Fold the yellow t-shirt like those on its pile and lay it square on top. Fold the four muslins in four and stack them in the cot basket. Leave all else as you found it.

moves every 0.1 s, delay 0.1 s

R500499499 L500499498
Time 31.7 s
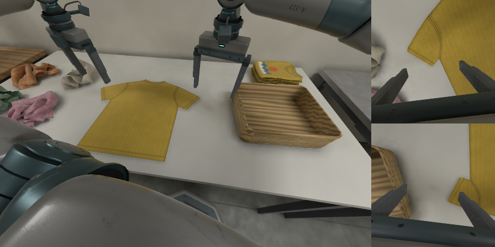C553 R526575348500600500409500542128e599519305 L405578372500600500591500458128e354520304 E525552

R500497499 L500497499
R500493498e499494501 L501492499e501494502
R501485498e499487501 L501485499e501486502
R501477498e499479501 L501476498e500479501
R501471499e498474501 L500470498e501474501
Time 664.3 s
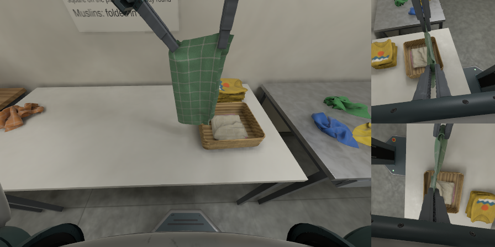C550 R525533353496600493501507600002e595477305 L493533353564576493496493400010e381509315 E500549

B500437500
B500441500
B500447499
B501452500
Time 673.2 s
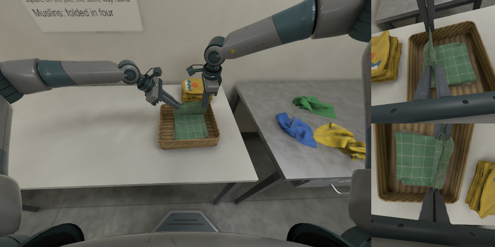C550 R523607374496599514496485599002e594505327 L491608373563576516509514401010e375542321 E500549

R502515478504500500500e509511502 L502515477503499500500
R502518480503500500500e508514504 L501518479503499500500
R502520481503500500500 L501521480503499500500
R501523482504500500500 L501523481503499501500
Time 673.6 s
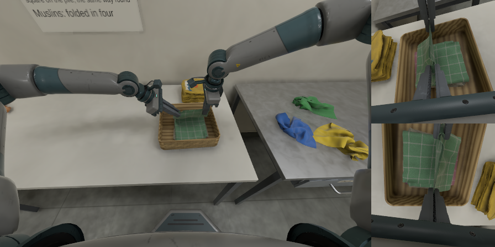C550 R524613367496598519496481598002e597507327 L492613365563575520511518402010e373542320 E500549

R502524482504500500500e504518506 L502524481503499501500
R501524484503500500500e507526508 L502524483503499500500
R502523485502500500500e508527508 L502524484503499500500
R502521488502500500500e503523508 L502521487
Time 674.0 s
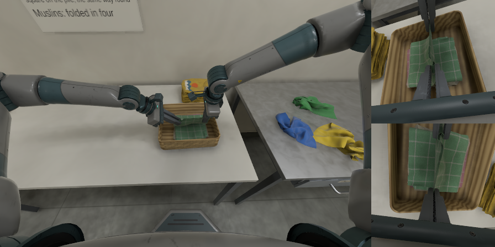C550 R524621361496597523496477597002e598512329 L492622359563574524512521403010e372548319 E500549

R501519490502500500500e501515506 L501519489502499500500
R500516492e499511505 L500516491
R500513494 L500513493
R501509495501500500500 L500509495
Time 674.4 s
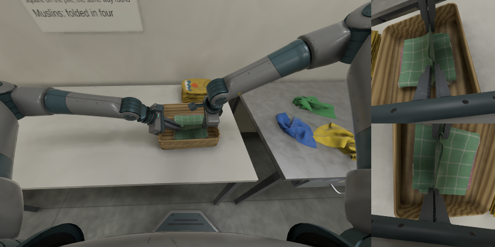C550 R524628358496597525496475597002e599518331 L492629355563574526513523404010e371555318 E500549

R501506497 L501506497
L501503498
hold
hold
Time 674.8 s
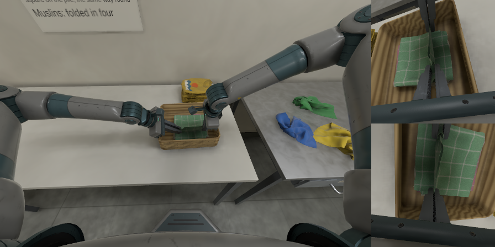C550 R524631357496597526496474597002e598520331 L493632354563573526513523404010e371558318 E500549

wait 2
R501501497 L500500497501500501500
R501504496 L500502496
R501507494501500500500 L500503495
R501508494 L500504494501499500500
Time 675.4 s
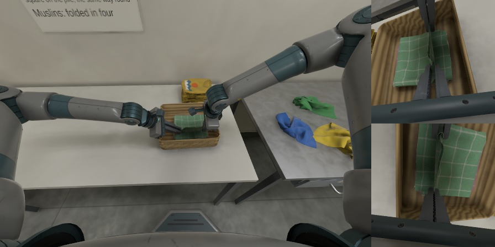C550 R524631356496597526496474596002e598520332 L493632354562574527513524404010e371558318 E500549

R500508494502500500500 L501504494
R500506495501500501511 L501503494501499500510
R500504495499500500500 L501502495499501500503
R501501496496500500504 L500501495497502500500
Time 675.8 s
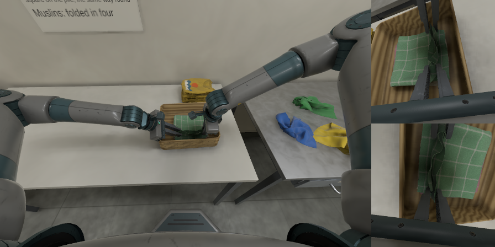C550 R524635355495596527496473596013e598523332 L493634352562573528514525404020e371561318 E500549

R501501496493500500500 L501501496494503500500
R501500496491500500504e503504500 L501500495491503500508
R501500495488500500500e502506501 L501500495489504500500e510474509
R501499493486500499503 L501499494487504500503e510473510
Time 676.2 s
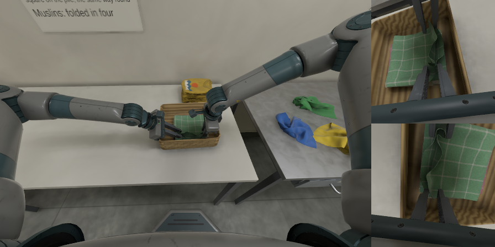C550 R525635353495598519496481598021e599523332 L493634351563575520511518402021e372558319 E500549

R501499493485500499500e498503502 L501499493486505499500e512476510
R500499492484500499500e498508503 L501499493485505499500e510487509
R500500492483500499500 L500499493485506499500
R500499492483499500500 L501498492484506499500
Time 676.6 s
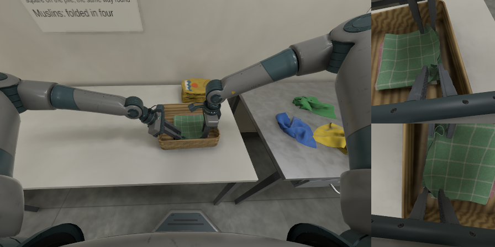C550 R525635351497600501496499600024e599525333 L493635349564577504505501400024e375550321 E500549

R500499492483499500500 L501498491484506499500
R500499491485499500500 L502498490485505499500
R501499491486500499500 L501498490487505499500
R501498492488500499500 L501498491489504499500
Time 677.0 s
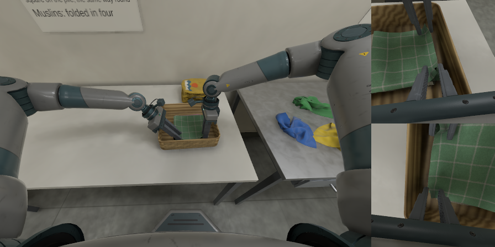C550 R525635349497598481495519598024e598530334 L493634346565575486498483401024e376554322 E500549

R501496493490500499500 L501496492491503499500
R500494494493500500500 L501494494493502500500
R500489495 L501489495
R501485496 L501484497499501500500e502491502
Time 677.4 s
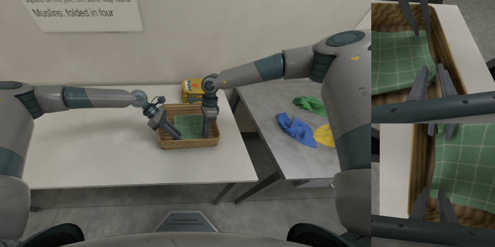C550 R525634347498595470495530595024e597533335 L493633344564572476495472404024e378558323 E500549

R501478498502500500500 L500479497502500501500
R501474499504500500500 L500474498504500503500
R501471501505500501500e505478493 L499472500505499506500
R502471501506500501500 L499471502506499508500
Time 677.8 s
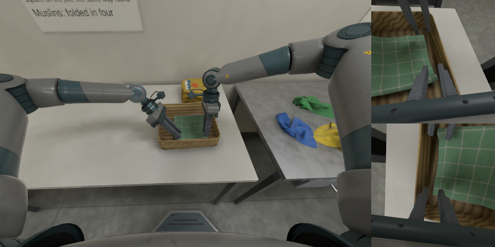C550 R525627346497596472495528596024e598529334 L493626344563574477495474403024e377553323 E500549

R503471503506500502500 L498472503506499509500
R503472505507500502500 L496473505506499509500
R504472507507501502500 L495473506506499509500
R504472509507501501500 L494473508506499509500e511464501
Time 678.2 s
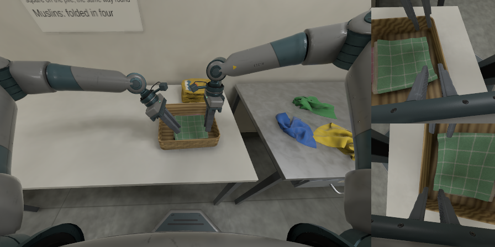C550 R526617348495598480495520598024e601522331 L492617345555582484499481402024e379541324 E500549

R504473509506501501500 L494475509506499509500e512465501
R505476510506500501500 L494477509506499509500e512470501
R504481508505500501500 L495482508505499507500e508479500
R503487506 L496488505
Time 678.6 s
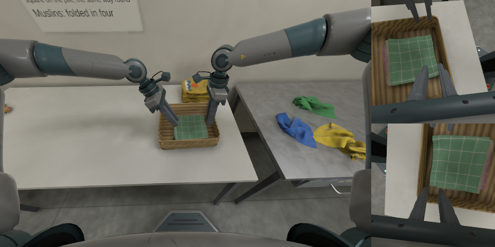C550 R527609351494599486495513599024e605516327 L490609348548587489501487401024e382529324 E500549

L498494502501500502500
L499497501
hold
hold
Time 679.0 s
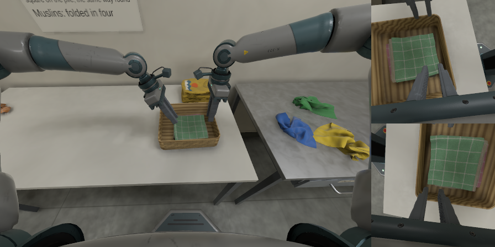C550 R528606353494599489495511599024e606514326 L489606350544589492502490401024e383525323 E500549

hold
R500500504501500501497 L500500503501500501497
R499502510502500501491 L500502510502500503500
R497506521503500502500 L501506521503500506492
R495511530504500503494 L502511531504499508487
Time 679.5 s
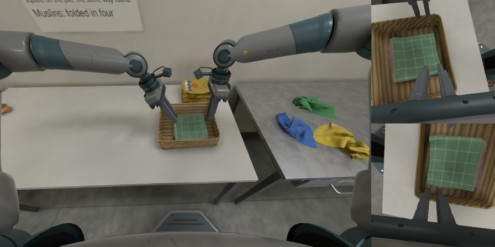C550 R527606354493599489495510599015e606515326 L489606351544590492502490401021e384525324 E500549

R494515537504500504500e493516510 L501516536504499510500e531498517
R494519539505501505491e493518510 L501519538505499510493e535498518
R495521537506501505500 L501521537505499511500
R495523534506501505500 L502522536505499511500
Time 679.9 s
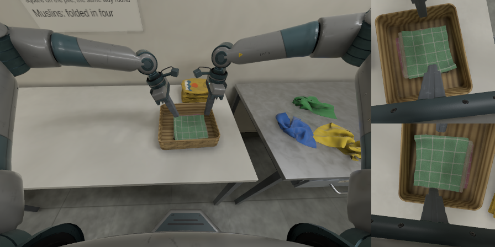C550 R525611366489599494495506600000e604519329 L489612363534594496504495400000e393525329 E500549

R495525533504500504500 L502525534504499510500
R495528533503500503500 L502528534503500508500
R495532528 L501531530501500506500
R495532522501500501500 L500533524501500505500e527520513
